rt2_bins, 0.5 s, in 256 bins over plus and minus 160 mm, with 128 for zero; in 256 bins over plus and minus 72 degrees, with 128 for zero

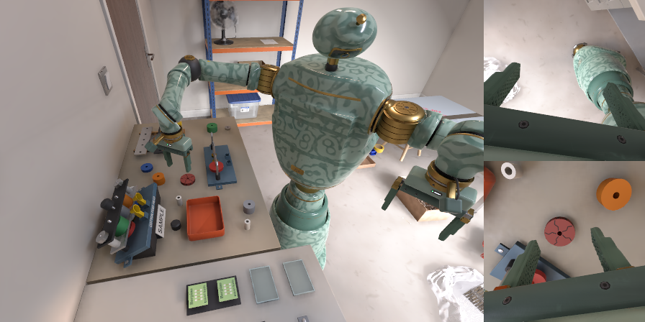R 514 -278 987, -1 0 -100, 36 -93 0, 68. L 301 380 1087, 0 0 -100, 0 -100 0, 110. Base. Camera 824 312 1528, -57 -52 -63, -69 73 2

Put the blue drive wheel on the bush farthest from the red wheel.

0 153 44 105 127 128 116 98 128 128 128 128 128 128 0 128 128 128
